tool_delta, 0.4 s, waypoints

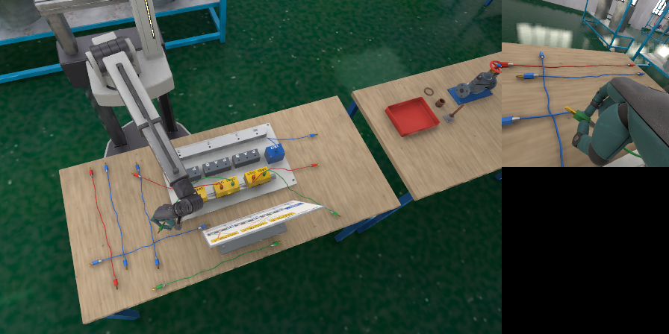R -249 1402 378, -11 94 -33, -94 0 33, 0, tips 19 36 104, 19 59 104, 7 33 73, -8 29 66, -17 30 59. Base. Camera 2276, 8 90 43, 100 -9 0

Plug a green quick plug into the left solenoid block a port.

R499446433514503461501t500504496i501495498m500500498r500500497l501500499 B500500500
